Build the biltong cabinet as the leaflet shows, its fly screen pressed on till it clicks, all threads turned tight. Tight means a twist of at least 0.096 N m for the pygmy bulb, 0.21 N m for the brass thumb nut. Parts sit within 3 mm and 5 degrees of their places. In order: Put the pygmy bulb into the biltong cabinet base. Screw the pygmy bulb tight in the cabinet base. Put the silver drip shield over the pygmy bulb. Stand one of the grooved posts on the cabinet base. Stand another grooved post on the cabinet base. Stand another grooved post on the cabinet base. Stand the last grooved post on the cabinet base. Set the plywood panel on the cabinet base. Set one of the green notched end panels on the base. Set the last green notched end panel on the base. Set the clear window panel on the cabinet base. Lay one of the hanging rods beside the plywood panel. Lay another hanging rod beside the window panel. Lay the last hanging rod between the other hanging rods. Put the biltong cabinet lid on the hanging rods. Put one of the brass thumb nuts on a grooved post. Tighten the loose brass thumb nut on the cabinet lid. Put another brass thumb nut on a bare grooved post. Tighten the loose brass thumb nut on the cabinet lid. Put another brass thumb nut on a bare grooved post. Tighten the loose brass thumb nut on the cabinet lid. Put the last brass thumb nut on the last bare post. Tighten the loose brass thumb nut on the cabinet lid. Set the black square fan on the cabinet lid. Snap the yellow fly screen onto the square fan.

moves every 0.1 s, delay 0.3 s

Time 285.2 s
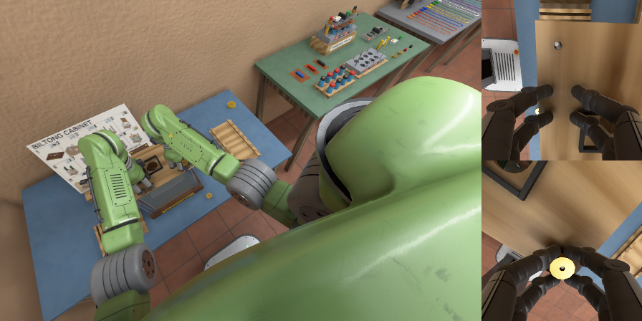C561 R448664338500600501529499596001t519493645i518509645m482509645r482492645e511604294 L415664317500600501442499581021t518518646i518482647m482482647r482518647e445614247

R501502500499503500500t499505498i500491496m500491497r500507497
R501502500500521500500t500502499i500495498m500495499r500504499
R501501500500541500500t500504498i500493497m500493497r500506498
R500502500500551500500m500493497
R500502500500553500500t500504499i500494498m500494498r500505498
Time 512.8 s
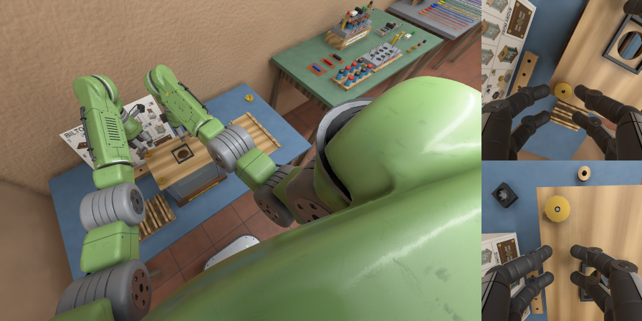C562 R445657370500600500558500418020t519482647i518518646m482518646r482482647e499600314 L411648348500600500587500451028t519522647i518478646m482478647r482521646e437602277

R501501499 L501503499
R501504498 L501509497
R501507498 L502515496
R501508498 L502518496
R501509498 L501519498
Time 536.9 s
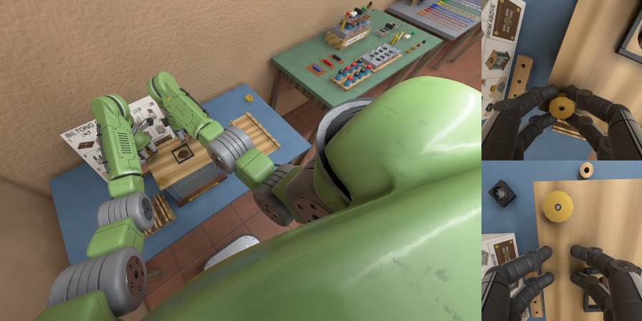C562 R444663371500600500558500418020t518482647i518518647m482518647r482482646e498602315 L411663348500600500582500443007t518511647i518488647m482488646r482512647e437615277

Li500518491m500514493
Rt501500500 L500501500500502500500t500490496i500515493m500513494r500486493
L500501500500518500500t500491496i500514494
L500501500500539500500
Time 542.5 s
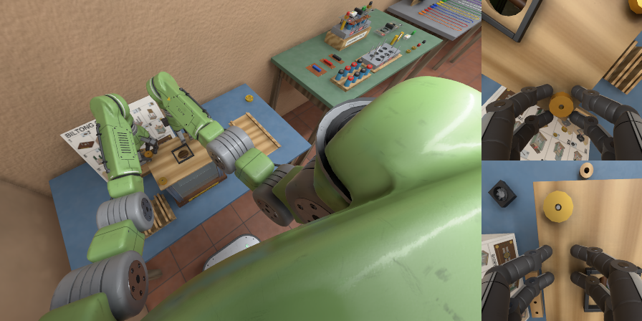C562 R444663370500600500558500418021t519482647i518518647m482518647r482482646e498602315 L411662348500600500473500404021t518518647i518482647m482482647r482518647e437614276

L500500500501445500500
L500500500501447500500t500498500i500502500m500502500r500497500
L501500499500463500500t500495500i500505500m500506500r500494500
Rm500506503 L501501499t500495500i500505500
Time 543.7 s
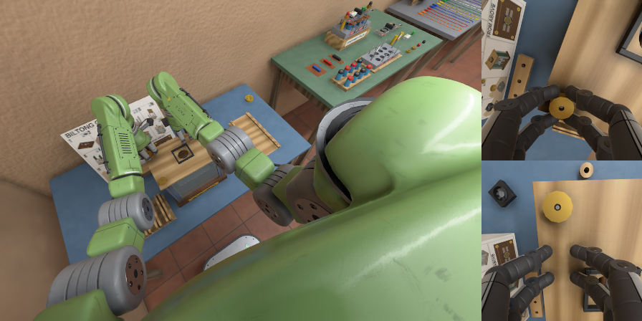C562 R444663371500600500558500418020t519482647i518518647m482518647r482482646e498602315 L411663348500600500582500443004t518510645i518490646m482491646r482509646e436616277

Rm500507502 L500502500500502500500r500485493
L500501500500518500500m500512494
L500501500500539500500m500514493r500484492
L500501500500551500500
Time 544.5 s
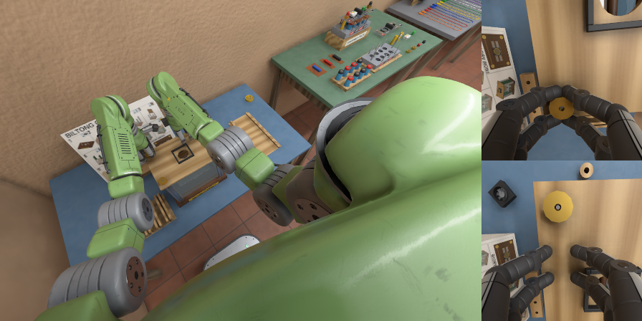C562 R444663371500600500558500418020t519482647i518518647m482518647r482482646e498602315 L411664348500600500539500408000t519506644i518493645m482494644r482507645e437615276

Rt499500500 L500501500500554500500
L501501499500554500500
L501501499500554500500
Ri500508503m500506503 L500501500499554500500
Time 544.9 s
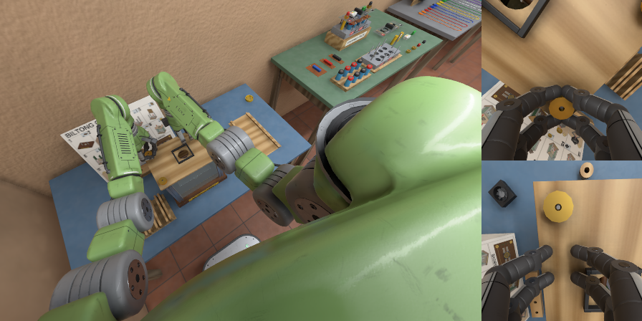C562 R444663371500600500558501418021t519482646i518518646m482518646r482482646e498602315 L411664348500600501463501407000t519506644i518493645m482494644r482507645e437615276

L500501499499554500500
L501501499500554500500
L501501499500554500500
L500501499500554500500
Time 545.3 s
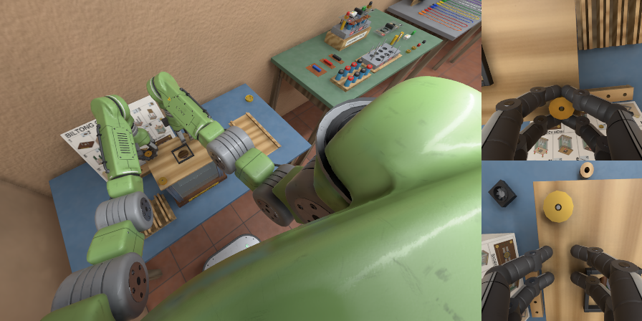C562 R444663371499600500558501418020t518482646i518518646m482518646r482482646e498602315 L411664348500600500408500462000t519506644i518493645m482494644r482506645e437614276

L500501499500554500500
L500501499500554500500
L500501500500554501500
Rt501500501 L500501499500554501500
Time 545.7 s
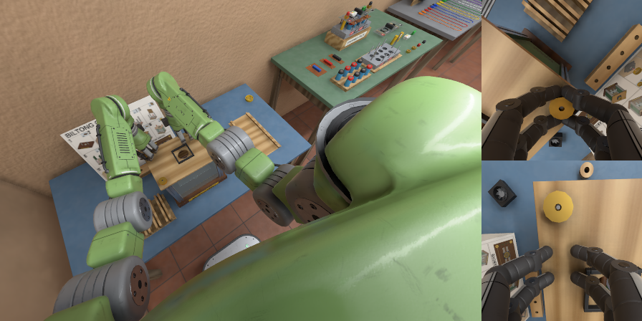C562 R444663370499600500558500418020t518482646i518518646m482518646r482482646e498602315 L411664348500600500408500539000t519506644i518493645m482494644r482506645e437612276

Ri500508504 L500501499500554500500
L500501500499554500500
Rt500499500 L500501500500553501500
Ri500508503 L500501499500536500500
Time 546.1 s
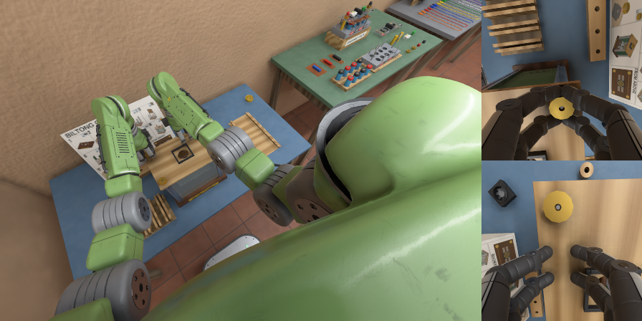C562 R444663371499600500558501418020t518482647i518518646m482518647r482482646e498602315 L411664348500600501462499593000t519506644i518493645m482494644r482507645e437611275

L500501499500516500500
hold
hold
L500501500500480501500
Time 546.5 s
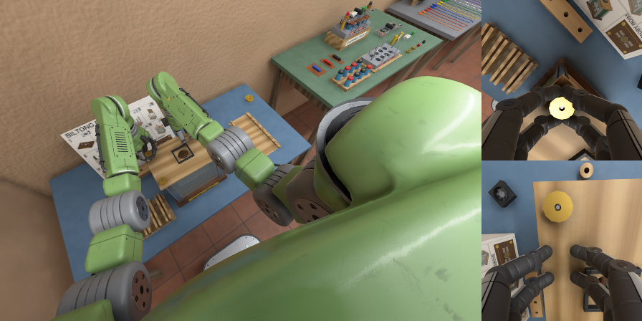C562 R444663371500600500558501418020t519482647i518518647m482518647r482482646e498602315 L411664348501600500522500597000t519505644i518492645m482495644r482507645e437609275

L500501500500461500500
L500501500500453500500
Ri500509502 L500501500500451500500t500491496i500515493m500517492r500484492
L500501500500451500500
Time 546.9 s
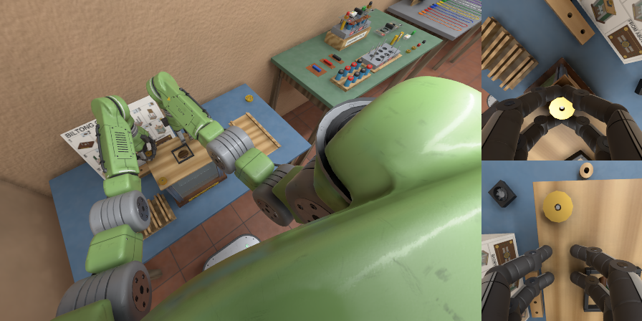C562 R444663371500600500558500418020t519482647i518518647m482518647r482482646e498602315 L411664348500600501506499600000t519506644i518494644m482494644r482506644e437609275

L500501500499451500500
L500501500499452500500r500483492
L500501500500452500500t499491496i500514493m500516492r500484492
L500501499500451500500t499492496i500513493m500515493r500485493
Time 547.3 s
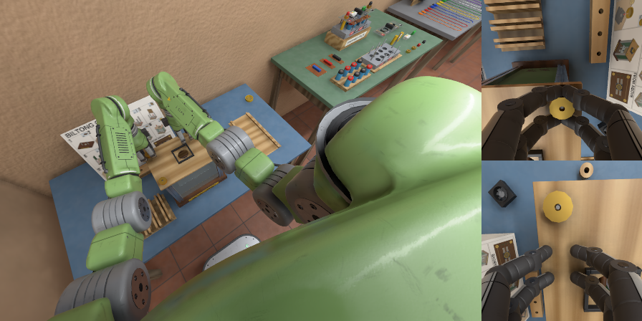C562 R444663371500600500558500418021t519482647i518518647m482518647r482482646e498602315 L411664348500600501440500580000t519506644i518494644m482494644r482506645e437611275

Rm500506502 L500501499500451500500t499493497i500512494m500513494r500487494
L500501500500452500500i500511494
L500501499500455500500t499494498i500510495m500512495r500488495
Ri500508503m500506502 L500499499500470500500t500498499i500505497m500507497r500494497
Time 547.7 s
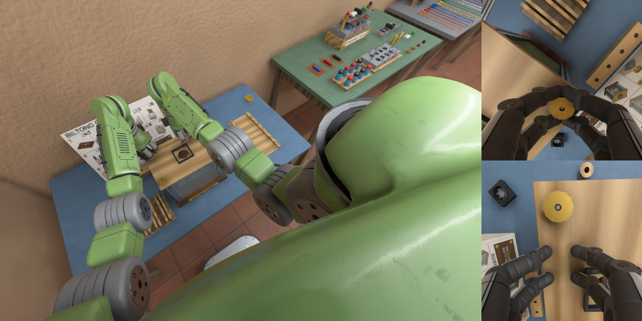C562 R444663371499600500558500418021t519482647i518518647m482518647r482482646e498602315 L411664348500600500403500523000t519506644i518494644m482494645r482506645e437612276

L500498500t500506501i500495500m500496500r500504500
L500496500t500511502i500489502m500489502r500511502
Ri500507503 L500495499500503500500t499512502i500488502m500488502r500512502
L500496499500519500500t499509502i500489502m500488502r500511502
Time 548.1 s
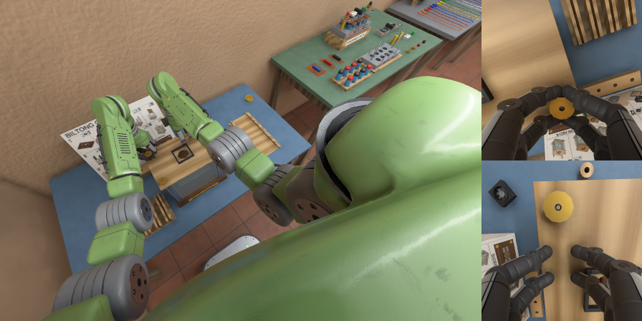C562 R444663370499600500558500418021t519482647i518519647m482518647r482482646e498602315 L411663348500600500404500473000t519507645i518493645m482494645r482506645e437613276

L500499500500536500500t500503501i500495501m500494501r500505501
L500500500500545500500i500499500m500499500r500501500
L501500500500547500500t500499500i500501500
Rt500500499 L501500500500548500500
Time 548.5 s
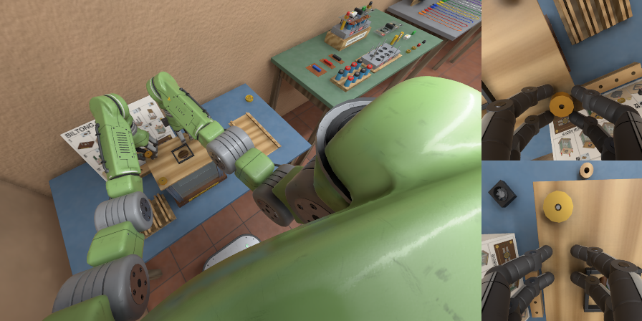C562 R444663371500600500558500418021t519482647i518518647m482518646r482482646e498602315 L411662348500600501400500490022t518519647i518481647m482481647r482518647e437613276

L500499500500548501500i500501500
L500499499500547501500
Rt500500501 L501500499500547500500
Rt500500501 L500500500500548500500
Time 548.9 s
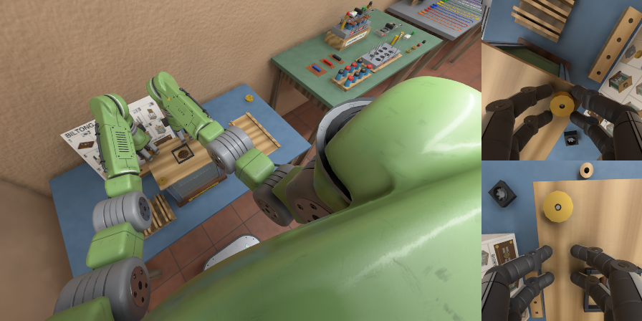C562 R444663370500600500558500418021t519482646i518518647m482518646r482482646e498602315 L411662348500600500417500556022t518519647i518481647m482481647r482519647e437611276

L500500500500548500500
Ri500507503 L501500500500547500500
L500500500500544500500t500496500i500503500m500503500r500496500
L500500500500528500500t500494500i500505500m500505500r500494500
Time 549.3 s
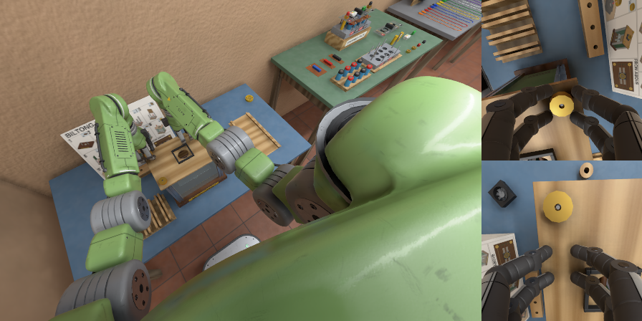C562 R444663371500600500558500418021t519482647i518518647m482518646r482482646e498602315 L411662348500600500473500596021t518519647i518482647m482481647r482519647e437610275

L500501499t500494500i500505500m500505500
L501501500t500494500i500505500m500506500r500494500
L501503500500500500500t500498499i500502499m500502499r500497499
L500503500t500490496i500514495m500514495r500486494
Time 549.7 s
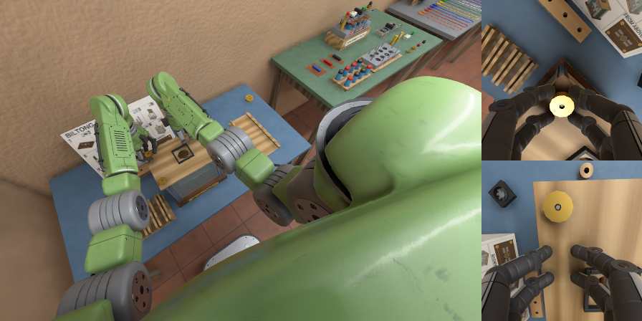C562 R444663371500600500558500418021t519482647i518518647m482518646r482482646e498602315 L411662348500600500523500597013t518514647i518485647m482484647r482515647e437608275

L500503500t500484492i500523488m500522489r500477488
Ri500506503 Lt500487494i500519491m500517492r500482491
Lt500490496i500513494m500513494r500486494
L500501499t500492497i500511495m500511495r500489495
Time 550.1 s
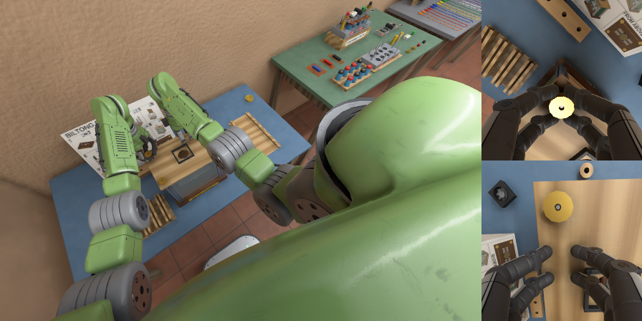C562 R444663371500600500558500418021t519482647i518518647m482518646r482482646e498602315 L411663348500600500524500597001t518508645i518491645m482492645r482507645e437608275

Lt500493497i500510496m500510496r500490496
R503510497
R503507497 L500499499t499494497i500510496
R502503498 L500496499t499495498i500509497m500509497r500492497
R502500499 Lt499497499i500505498m500505498r500495498
R502497498m500504502 L501496499500498501500t500498499i500503499m500503499r500497499
R502497497i500505501 L501496499500490501500t500499499m500503499r500497499
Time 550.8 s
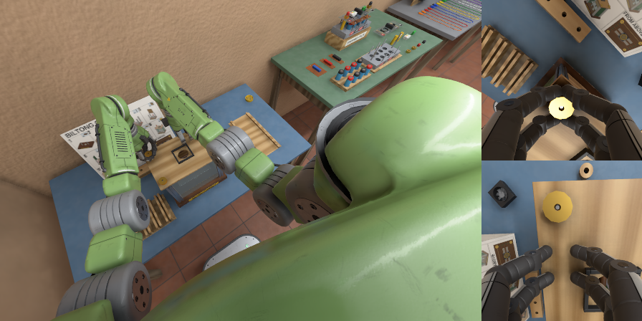C562 R444663370500600500558500418020t519482647i518518647m482518647r482482646e498602315 L411663348500600500524500597000t519506645i518493645m482493645r482506645e437609275

Rm500499500 L501497499501483500500i500502499m500502499r500498499
Ri500497498m500499499 L500497499501486500500t499499500i500501500r500499500
R501500499i500495498m500498499 Lt499499500m500501500
R501504499i500495498m500497499 L501500499i500501500r500499500
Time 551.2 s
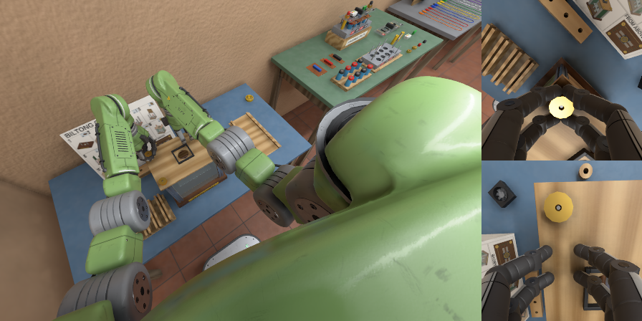C562 R444662370500600500558500418026t519482647i518523649m482522649r482482646e499601314 L411663347500600500518500598000t519508646i518492646m482492646r482507645e438608274

R502508498 L501503499t500500499m500501500r500500499
R502508497m500498499 L501503498m500501500
R502510498 Lt500501500i500500499r500501500
Rm500499500 Lt500499500i500501499m500501499r500499500
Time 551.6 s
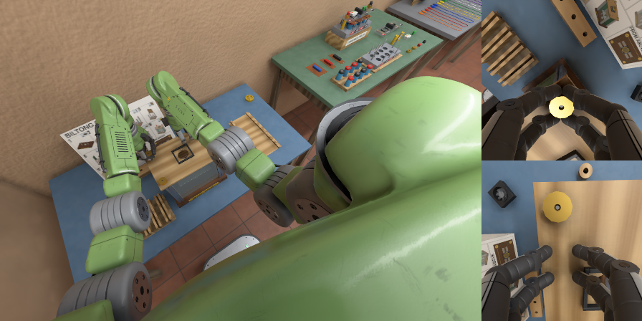C562 R444663370500600500558500418022t519482647i518520647m482520647r482482646e499602314 L411663347500600500506500600000t519508646i518492646m482491646r482507646e438609274

L500502500499502500500t500496499i500504498m500504498r500494498
R502510498 L500502500499510500500t499493498i500508497m500508497r500491497
L500502500500517500500t499494498m500507497
L500502499500513500500t499497499i500506498m500505498r500494498
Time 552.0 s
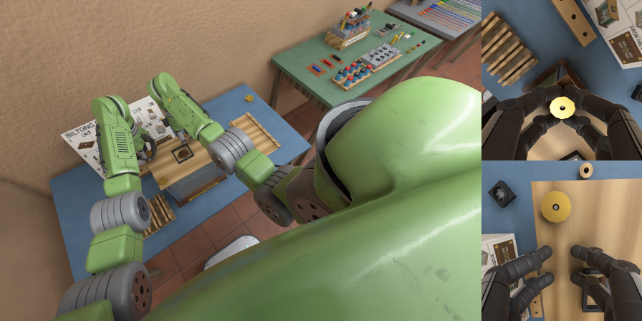C561 R444663370499600501558501418021t519482647i518518646m482518646r482482646e498602315 L411663348500600501506499600000t519509646i518493645m482493646r482508646e437609276

Rr500500501 L500502499500506500500t499501500i500501500m500499500r500499500
Lt499502501i500499501m500497501r500501501
Ri500499501
Rm500499501r500499501
